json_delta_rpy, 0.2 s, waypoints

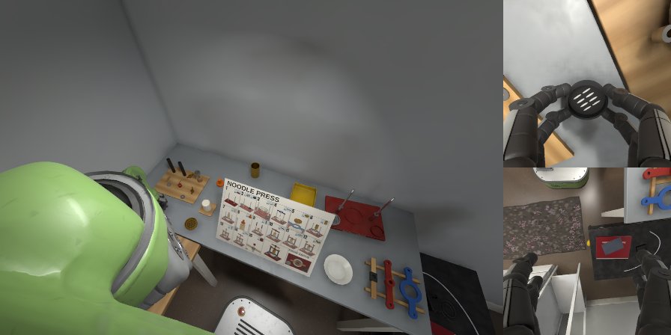R 206 -559 263, 0 0 -100, 100 1 0, 126, tips 18 -74 147, 18 74 147, -18 74 147, -18 -74 147. L 279 651 30, 0 0 -100, -92 39 0, 40, tips 19 28 146, 18 -29 146, -18 -29 146, -18 28 146. Base. Head 28 50. Camera 100 37 879, 57 30 -77, 47 -88 0

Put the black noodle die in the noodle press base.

{"right": {"position": {"x": 0.0, "y": -0.2, "z": -0.1}, "middle": {"middle_x": 0.0, "middle_y": -0.1, "middle_z": 0.0}, "ring": {"ring_x": 0.0, "ring_y": 0.1, "ring_z": 0.0}}, "left": {"position": {"x": 11.7, "y": -7.1, "z": 23.1}, "rotation": {"roll": 0.0, "pitch": -0.1, "yaw": 0.0}, "grip": 0.20, "thumb": {"thumb_x": -0.5, "thumb_y": -17.5, "thumb_z": -5.6}, "index": {"index_x": 0.0, "index_y": 26.5, "index_z": -8.5}, "middle": {"middle_x": 0.0, "middle_y": 26.5, "middle_z": -8.5}, "ring": {"ring_x": 0.0, "ring_y": -26.5, "ring_z": -8.6}}, "base": {"forward": 0.0, "left": 0.1, "turn_left": 0.0}, "head": {"pan": -0.1, "tilt": 0.0}}
